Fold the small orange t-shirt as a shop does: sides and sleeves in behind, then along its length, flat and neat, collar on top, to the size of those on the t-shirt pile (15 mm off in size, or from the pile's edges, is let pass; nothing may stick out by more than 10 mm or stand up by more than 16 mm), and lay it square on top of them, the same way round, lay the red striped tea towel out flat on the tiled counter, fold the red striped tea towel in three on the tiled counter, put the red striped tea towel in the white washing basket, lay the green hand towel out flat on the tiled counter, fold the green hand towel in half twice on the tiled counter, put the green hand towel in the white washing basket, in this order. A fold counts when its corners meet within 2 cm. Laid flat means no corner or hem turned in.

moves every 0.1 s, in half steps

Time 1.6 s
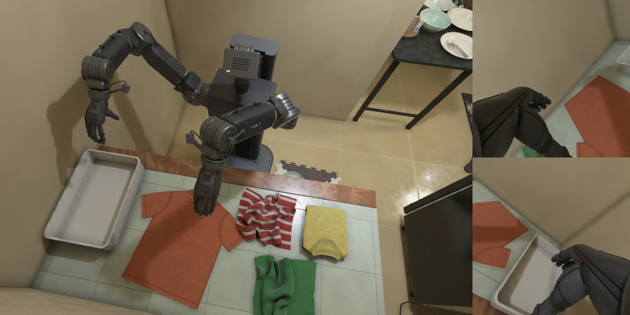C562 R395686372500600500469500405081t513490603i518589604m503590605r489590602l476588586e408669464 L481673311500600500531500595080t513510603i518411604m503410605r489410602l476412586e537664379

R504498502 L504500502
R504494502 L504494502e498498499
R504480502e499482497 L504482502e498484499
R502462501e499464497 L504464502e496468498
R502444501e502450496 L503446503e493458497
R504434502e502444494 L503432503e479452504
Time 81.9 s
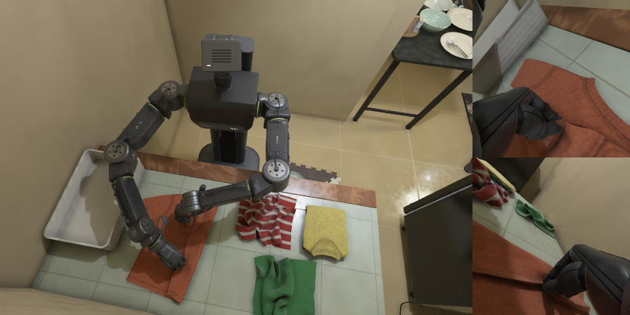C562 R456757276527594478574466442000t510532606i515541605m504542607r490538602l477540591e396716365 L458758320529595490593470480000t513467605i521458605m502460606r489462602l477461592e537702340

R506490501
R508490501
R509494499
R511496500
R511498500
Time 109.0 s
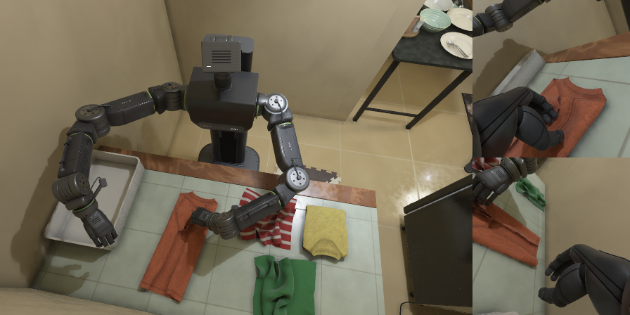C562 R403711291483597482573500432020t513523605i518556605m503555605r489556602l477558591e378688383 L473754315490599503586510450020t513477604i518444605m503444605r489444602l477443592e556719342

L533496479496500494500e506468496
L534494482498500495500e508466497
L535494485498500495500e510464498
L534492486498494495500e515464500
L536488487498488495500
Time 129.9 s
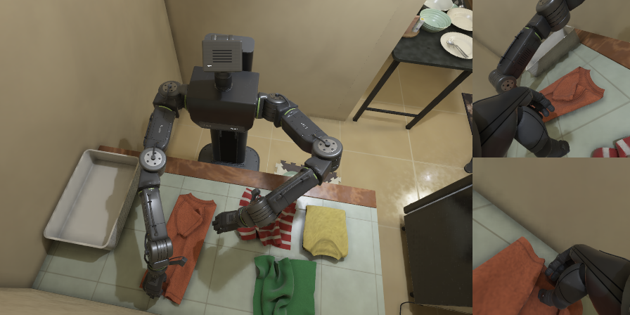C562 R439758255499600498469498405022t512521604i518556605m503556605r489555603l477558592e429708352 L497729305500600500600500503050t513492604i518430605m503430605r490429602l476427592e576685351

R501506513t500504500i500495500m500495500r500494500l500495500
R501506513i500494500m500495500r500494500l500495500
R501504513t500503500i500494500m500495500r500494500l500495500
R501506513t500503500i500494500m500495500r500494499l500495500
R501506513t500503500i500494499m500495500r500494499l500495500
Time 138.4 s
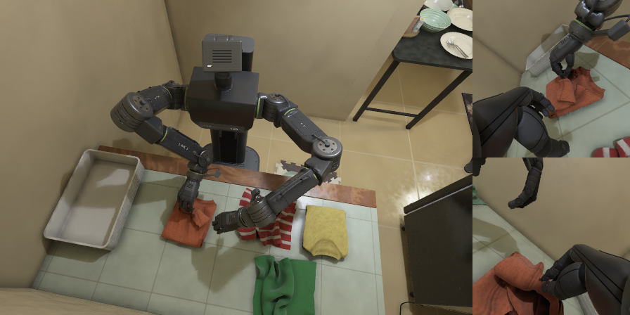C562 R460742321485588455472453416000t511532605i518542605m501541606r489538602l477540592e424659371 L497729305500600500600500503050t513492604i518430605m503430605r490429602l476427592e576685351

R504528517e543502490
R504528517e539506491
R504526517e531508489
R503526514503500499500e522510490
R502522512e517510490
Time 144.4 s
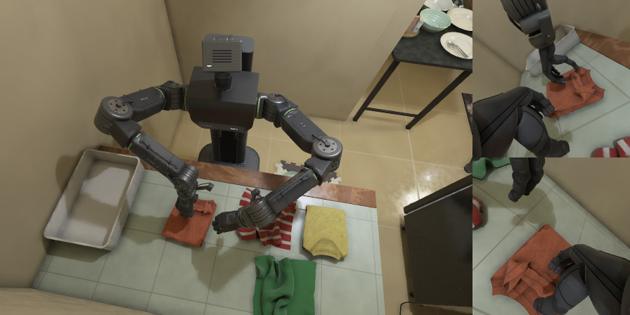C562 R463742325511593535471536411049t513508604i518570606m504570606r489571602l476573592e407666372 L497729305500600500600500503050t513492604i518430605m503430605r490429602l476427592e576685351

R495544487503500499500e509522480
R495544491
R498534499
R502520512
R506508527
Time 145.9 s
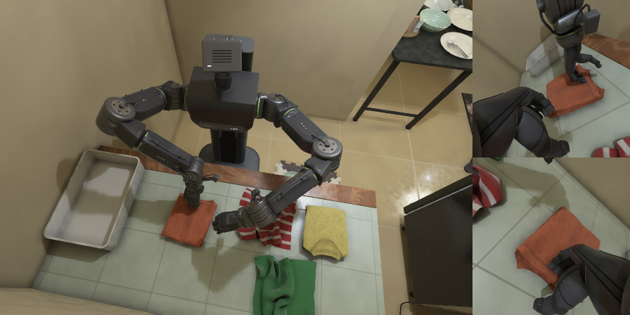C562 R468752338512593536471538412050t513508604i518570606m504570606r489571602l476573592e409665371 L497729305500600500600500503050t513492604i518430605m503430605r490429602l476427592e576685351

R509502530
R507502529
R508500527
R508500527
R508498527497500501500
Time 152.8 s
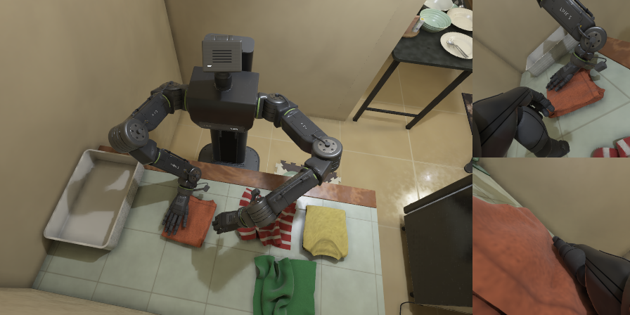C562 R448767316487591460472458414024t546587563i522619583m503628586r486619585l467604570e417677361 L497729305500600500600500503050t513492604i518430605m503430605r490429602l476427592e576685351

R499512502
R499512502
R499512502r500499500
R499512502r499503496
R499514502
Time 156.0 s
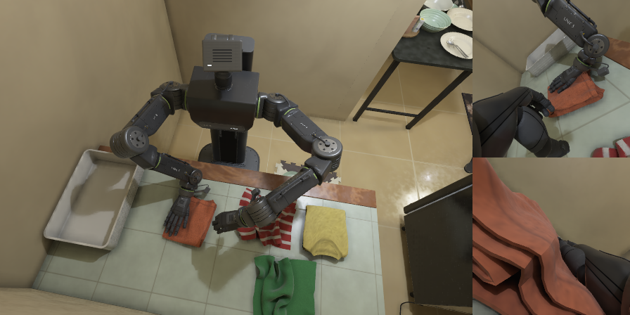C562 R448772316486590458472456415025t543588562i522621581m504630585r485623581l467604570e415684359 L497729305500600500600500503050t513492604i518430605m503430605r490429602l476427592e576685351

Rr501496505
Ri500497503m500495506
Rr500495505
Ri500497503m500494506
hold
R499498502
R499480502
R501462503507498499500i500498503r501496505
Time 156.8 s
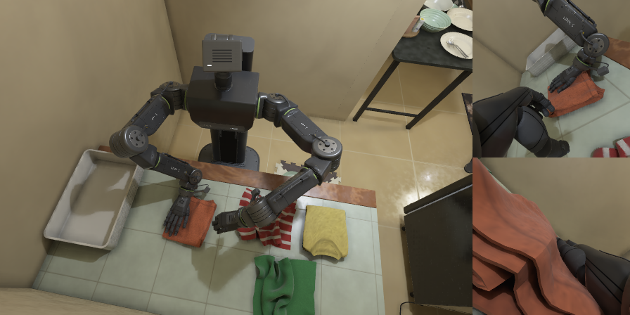C562 R448771316486590459472457415023t543588563i522619582m504627587r485620583l467604570e415683360 L497729305500600500600500503050t513492604i518430605m503430605r490429602l476427592e576685351

R504448502e488452523
R508440501t502500500i500501499m500499502r500499501e494448524
R512438503t504500500i500502498m500503497r500503497e499450523
R518438503m500504496r499504496e504454521
R527442507i500501499m500503496
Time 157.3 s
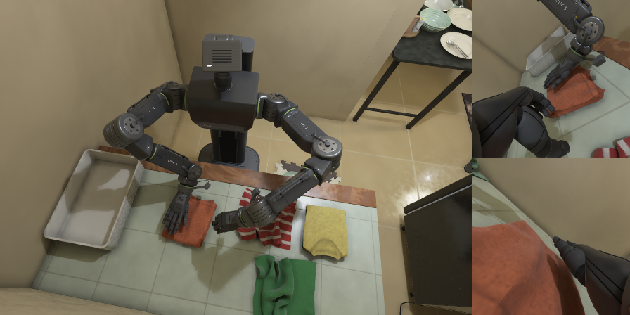C562 R450759316487591461472459413024t546587563i522620582m504627588r485621583l467604570e414673364 L497729305500600500600500503050t513492604i518430605m503430605r490429602l476427592e576685351

R537446511
R546452515t501500499m500501499r500501498
R548458516
R546464515t500500499e533478505
R532476512r500501499
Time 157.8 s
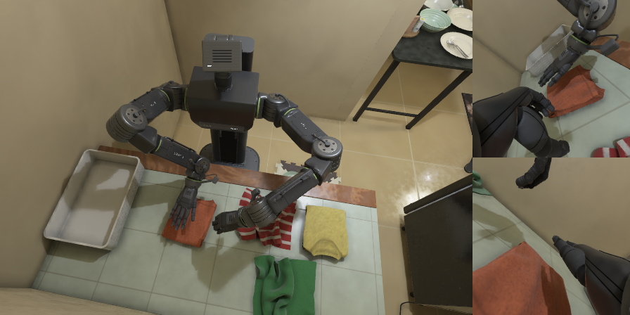C562 R458750318487591461472459413025t547587562i522620582m504629586r485621583l467604570e418666366 L497729305500600500600500503050t513492604i518430605m503430605r490429602l476427592e576685351

R518488508r500502498
Rt500500501r500501498
Rr500502498
Rr500500499
hold
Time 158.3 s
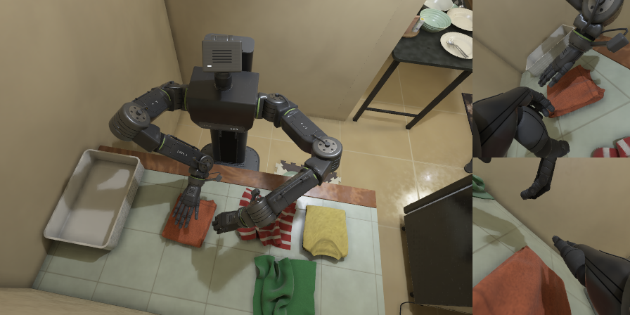C562 R462748319487591461472459413025t547587563i522621582m504629586r485622581l467604570e420665367 L497729305500600500600500503050t513492604i518430605m503430605r490429602l476427592e576685351

R504500495r500499501
R517504481
R530510465
R539518456498500499500
R539526454496500500500
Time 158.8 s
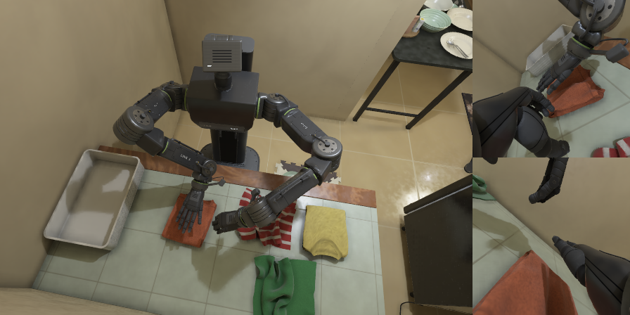C562 R465749315487591461472459413025t547587563i522621582m504629586r485622582l467604570e424668364 L497729305500600500600500503050t513492604i518430605m503430605r490429602l476427592e576685351

R535534459e545536471
R527540468496500500500
R516544483
R508548492
R503548499
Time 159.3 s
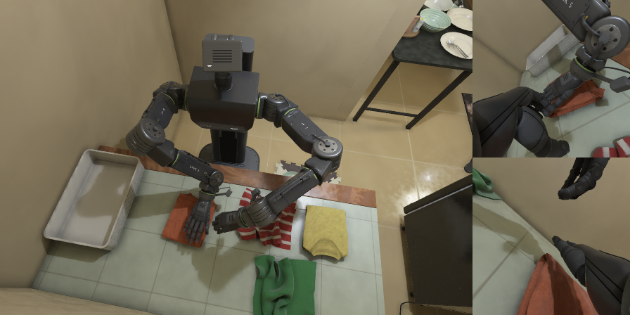C562 R471758308486590459472457414025t547587563i522621582m504629586r485622582l467604570e431676359 L497729305500600500600500503050t513492604i518430605m503430605r490429602l476427592e576685351

R499542502498500499500
R499528502
hold
hold
hold
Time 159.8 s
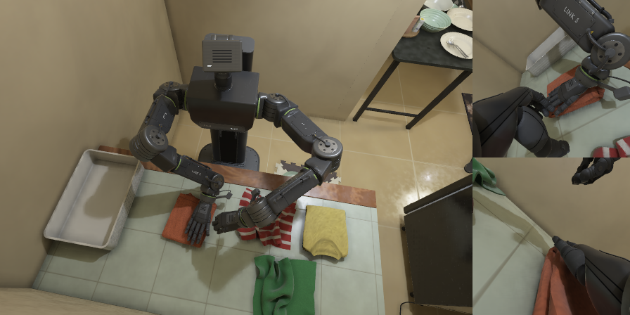C562 R471764308487590459472457414025t547587563i522621582m504629586r485622582l467604570e432680357 L497729305500600500600500503050t513492604i518430605m503430605r490429602l476427592e576685351

hold
R498502504
R498508504
R498512504e510506498
R497512501e510508498
R497512501
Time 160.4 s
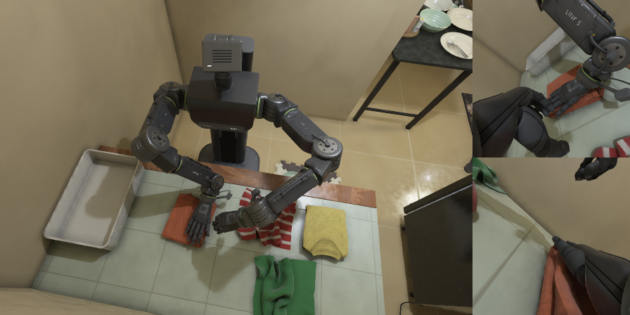C562 R471766308487590459472457414025t547587563i523621582m504629586r485622582l467604570e433681357 L497729305500600500600500503050t513492604i518430605m503430605r490429602l476427592e576685351

R499512502
R498514504
R499514502
R499514502
R499514502
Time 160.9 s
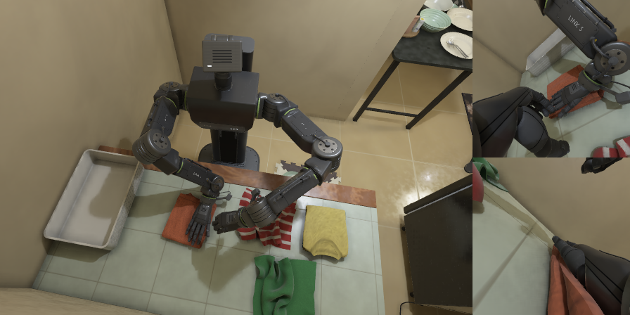C562 R471769308487590459472457414025t547587563i523621581m504629586r485622582l467604570e434684356 L497729305500600500600500503050t513492604i518430605m503430605r490429602l476427592e576685351

R498514504
R498514504
R499514502
R497514501
R497516501500500500500
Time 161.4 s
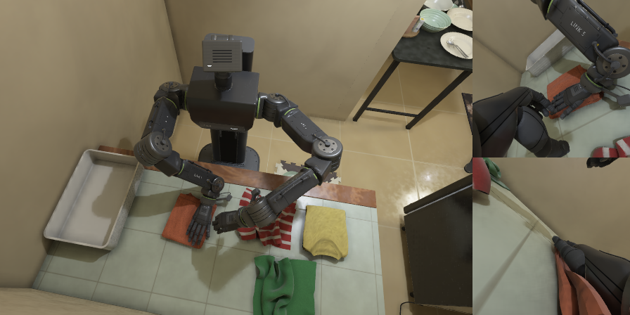C562 R471772308486590458472456415026t547587563i523622580m504630584r485623581l467605570e434686355 L497729305500600500600500503050t513492604i518430605m503430605r490429602l476427592e576685351

R497516503
R499516502500500500500t500500499i500498502m500498502l499499500
R497498501m500497503
Ri500496503r500497503l500498502
Ri500496504m501496504l500498502
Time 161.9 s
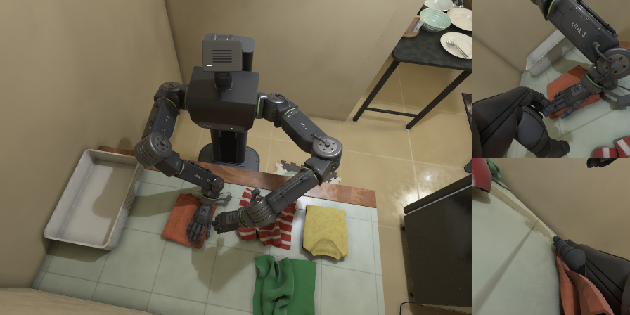C562 R471772308486590458472455415025t546587562i522621580m503629585r485622581l466604571e434687355 L497729305500600500600500503050t513492604i518430605m503430605r490429602l476427592e576685351

Rr500498503l500498502
Ri500497504
Rl500499501
Rt500500501l500499501
R499506502r500499501
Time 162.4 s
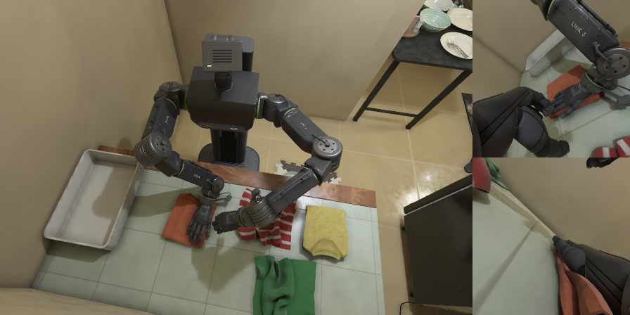C562 R471772308486589458472455415025t547587562i522620581m504628586r485622582l466602572e434687355 L497729305500600500600500503050t513492604i518430605m503430605r490429602l476427592e576685351

R499508502
R498510504l500499502
R498510504r501498501
Rm501498503l500500501
R499510502
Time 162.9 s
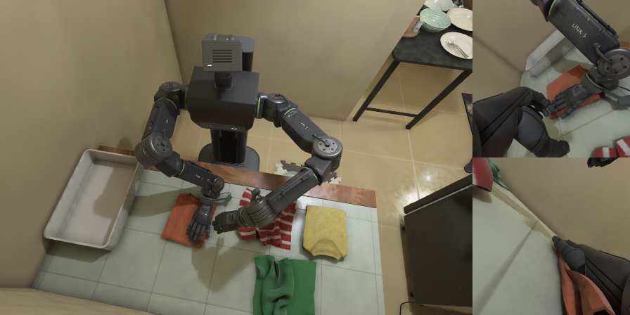C562 R471772308486589457472455415025t547587563i522621581m504629585r486622581l466604571e435687355 L497729305500600500600500503050t513492604i518430605m503430605r490429602l476427592e576685351

R499510502r500498503l501499501
R499512502r500497503l501500500
Ri500496504r500497504l501499500
Rt499501500l500499501
Ri500496505l500498502
Rt500500499m500497504r500496504
R497512503t498501500
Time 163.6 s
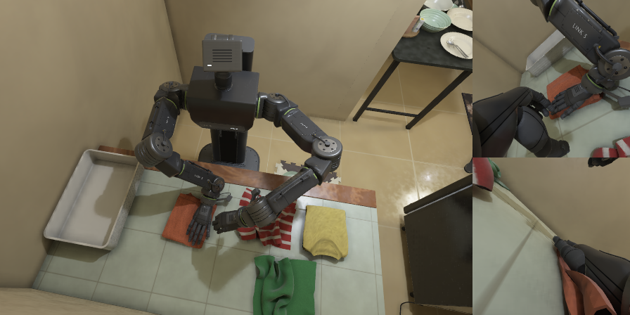C562 R471772308486589457472455415025t546588562i522621580m504630585r485622581l466603571e435688355 L497729305500600500600500503050t513492604i518430605m503430605r490429602l476427592e576685351

Rt500500499i501495506r500496504
Rt501500500
R499512502r500496505
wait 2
R497490503505500498500t501499501m501496503
R495466502508500497500
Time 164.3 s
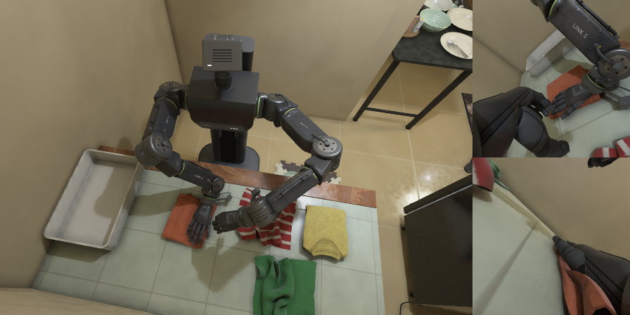C562 R471772308486589457472455415025t547587562i523621581m504629586r485622582l466603571e434687355 L497729305500600500600500503050t513492604i518430605m503430605r490429602l476427592e576685351

R492442503508500497500t500500501i500495505e473450517
R490428509508500497500e468438523
R480420515508500497500i500501498m499501499r500501498l500501499e461434529
R471420522509500495500t499501500i500504496m499502499r500503497e450434535
R455422529510500498500i500504496r500503497e438434543
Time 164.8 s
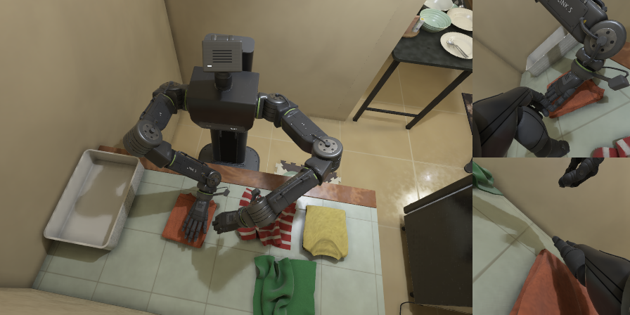C562 R469760309488592462472460413022t547587563i523617585m504626588r485619585l467602572e427675360 L497729305500600500600500503050t513492604i518430605m503430605r490429602l476427592e576685351

R442424538510500498500t500500499m500502498e425434553
R428426547510500498500t499501500m500501499e414438563
R418430554511500496500t501500500e405442575
R410436557511500496500e401452584
R408444556510500498500e400462590
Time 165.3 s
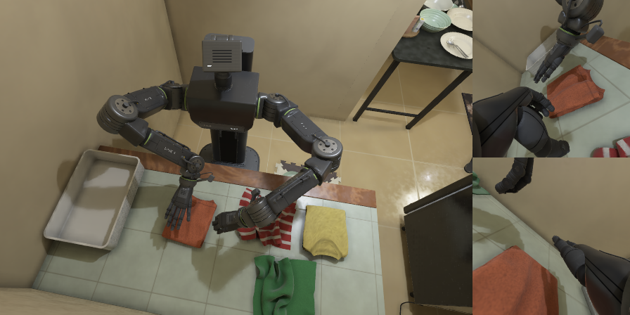C562 R456744318490594468471467410025t547587562i523620582m504629586r485621582l467603572e409662374 L497729305500600500600500503050t513492604i518430605m503430605r490429602l476427592e576685351

R410450553510500498500t501500500e403474594
R413458552512502498500t499500500e405488594
R416464549512502497500t501500500e397514593
R417468547512502497500t499500500e389544592
R418474543510500498500e392562589
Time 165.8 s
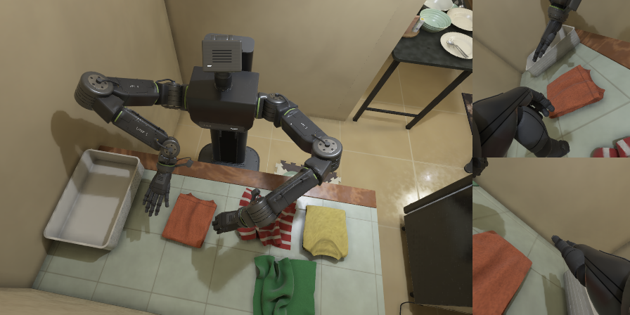C562 R436734330493597476470475408025t548587562i523620582m504629586r485621582l467603572e387661394 L497729305500600500600500503050t513492604i518430605m503430605r490429602l476427592e576685351

R421478542509500499500e402572586
R429484539509500499500t498501500e416578579
R438488534507500499500t499501500e433576569
R459492524e459554545
R479496513t501500500e482528521
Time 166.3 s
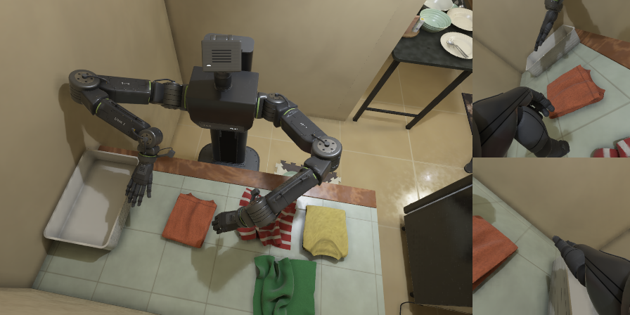C562 R421731337495598481470480407025t547587562i523620582m504629586r485621582l467603572e369676411 L496729305500600500600500503050t513492604i518430605m503430605r490429602l476427592e576685351

Re497510503
Rt499500500
hold
hold
L488500497500492500500t500494500i500506500m500505500r500505500l500504500
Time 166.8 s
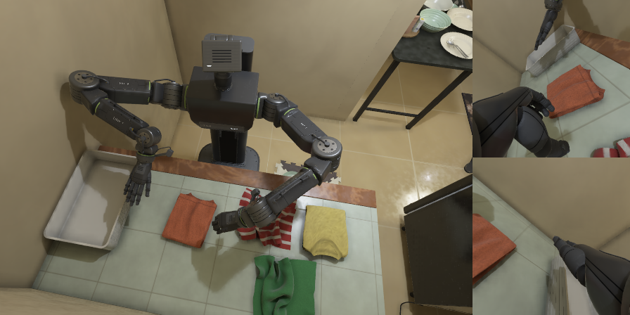C562 R420731338494598481470481407025t546587562i523620582m504629586r485621582l467603572e368678411 L496729305500600500600500503050t513492604i518430605m503430605r490429602l476427592e576685351

Rt501500500 L475502492500482500500
L462504486500472500500t500494500i500505500m500505500r500505500l500504500
L457504484500468500500t500496500i500504500m500505500r500505500l500504500
L451506481499464502500t500499500i500501500m500501500r500504500l500504500
L450508481497462501500t500495500i500503500m500501500
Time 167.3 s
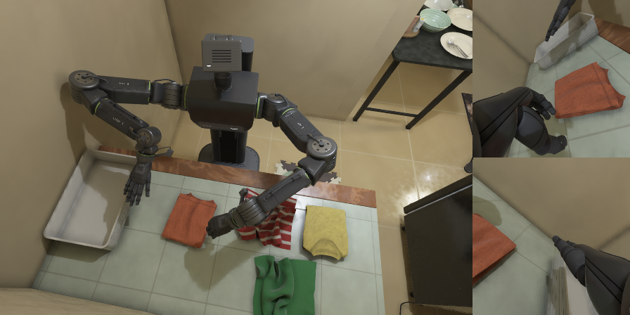C562 R420731338494598481470481407025t547587562i523620582m504629586r485621582l467603572e368678411 L489730302500600500598500521035t513485604i518437605m503437605r490437602l476435592e571682350

L447512482497460501500t500499500i500501500m500501500l500501500e449468493
L445514481498458499500t500496500i500502500l500501500
L442516482500456500500t500488498i500506499m500505499
L442518484500454500500t500497500i500501500m500501500
L443522486500452500500t500504500i500498500
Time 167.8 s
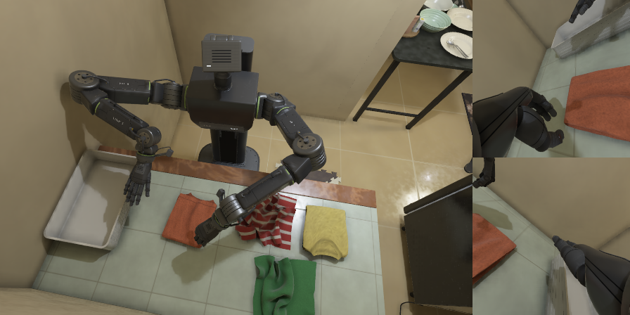C562 R420731338494598481470481407025t547587562i523620582m504629586r485621582l467603572e368678411 L477734297500600501587499550023t513476603i518442605m503440605r490438602l476436592e558676348

L445522487498452499500
L444522489501454498500e416480499
L444524489503454497500e415498494
L446528490507456494500e420518490
L447532491509456495500e420528488
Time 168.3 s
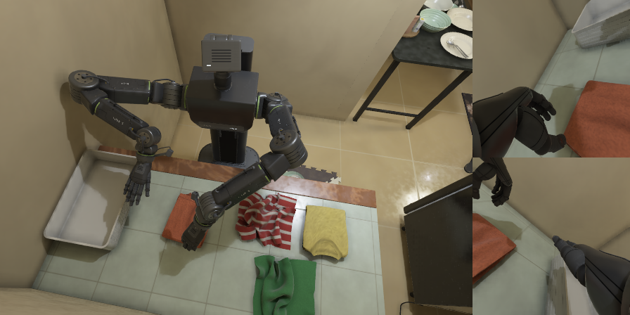C562 R420731338494598481470481407025t547587562i523620582m504629586r485621582l467603572e368678411 L465739295502600504565496576032t513483604i518438605m503439605r490438602l476436592e541672348

L450534494509458495500e424536489
L453536497509460495500e429542489
L458536497507462494500e434548491
L461534499507466494500e439552491
L466534498507468494500e444554493
